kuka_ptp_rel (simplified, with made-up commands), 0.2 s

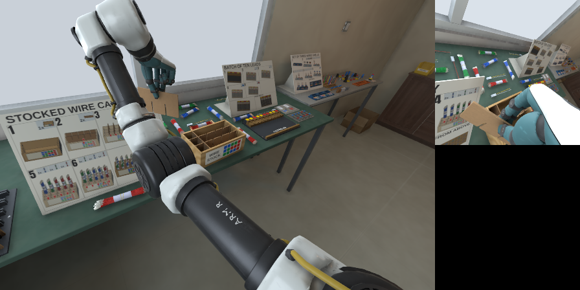R joints 87 -3 55 -35 -111 41, 663 -291 1091, -3 0 -100, 53 -85 -2, 0, tips 16 40 124, 24 51 125, 9 52 125, -10 40 61, -21 37 55. Torso joints 231. Base. Head -40 32. Camera 134 -62 1338, 57 -55 -61, -64 -76 9

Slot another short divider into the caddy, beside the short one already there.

PTP_REL {A1 -0.14, A2 -0.41, A3 0.81, A4 -0.55, A5 -0.51, A6 -0.24}
SET_base({forward 26.8, left -29.8, turn_left -3.65})
